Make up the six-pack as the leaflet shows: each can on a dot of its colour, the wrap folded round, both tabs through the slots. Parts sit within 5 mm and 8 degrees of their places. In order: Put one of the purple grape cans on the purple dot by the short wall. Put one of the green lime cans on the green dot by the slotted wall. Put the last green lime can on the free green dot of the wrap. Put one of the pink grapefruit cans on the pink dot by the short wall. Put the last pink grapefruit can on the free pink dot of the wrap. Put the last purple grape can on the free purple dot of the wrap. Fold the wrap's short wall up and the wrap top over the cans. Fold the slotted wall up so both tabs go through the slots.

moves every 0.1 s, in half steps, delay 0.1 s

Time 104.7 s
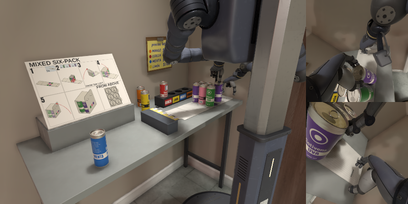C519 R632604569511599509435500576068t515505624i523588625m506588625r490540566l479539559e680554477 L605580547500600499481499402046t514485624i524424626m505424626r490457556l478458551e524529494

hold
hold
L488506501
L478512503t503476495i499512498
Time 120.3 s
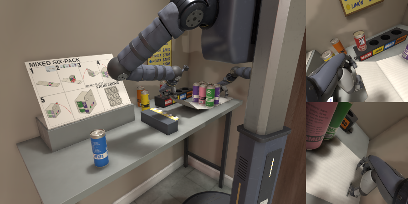C519 R624615584511599509436500576046t514505621i515588623m506544574r490540566l479539560e668558491 L528591517530592524565499424012t518472606i517435608m506456565r489458558l478459553e466535438

Rt500501500 L548424540510500489500e514502542
L551430543507500494500e524506558
L554438545503500497500t499499499m500500499r500499499l501500499e531508569
L557444548e539508577
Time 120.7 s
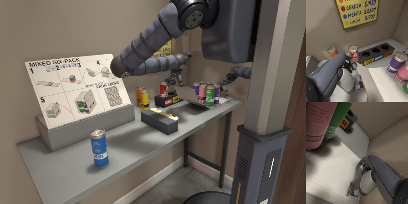C519 R624615584511599509436500577045t514506621i515588623m506544574r490540566l479539560e668558491 L538575525536588530565500424011t518472606i518438607m506456565r489458558l478459553e471536450

Rt501500500 L559450550t500497499i500504500e547504579
L562462553i500502500e553504578
L562474553t500499500i500501501m500500501r500500501l500500501e558504571
Rt502500500 L542488537t500499500i500501501m500500502r500501502l500501502
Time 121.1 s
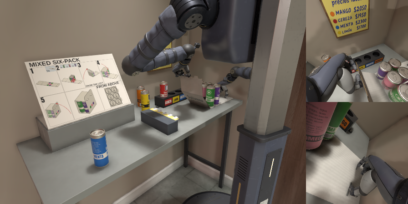C519 R624615584511599509436500577045t515506621i515588623m506544574r490540566l479539560e668558491 L551566536536588530565500424006t517470605i519442606m506456564r490457557l479459552e482537466

Rt500499500 L516494517m500500503
Rt501500500 Lt500499500r500501502
Lt500498500l501500501
Lm500500501
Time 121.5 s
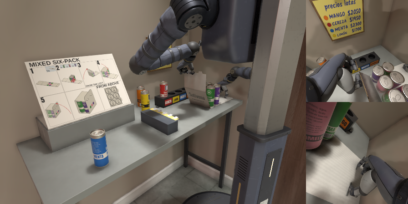C519 R624615584511599509436500577046t515505621i515588623m506544574r490540566l479539560e668558491 L555564540536588530565500424005t517469606i518443607m507456567r490459560l478460554e484537468

Rt501500500
R498500499 L512500509m500500501
R495502495 L541498534i500498500m500500502r500500502l500500502
R492504492t501501500 L567498556i499496500m500501505r500502503l500500503e565500557
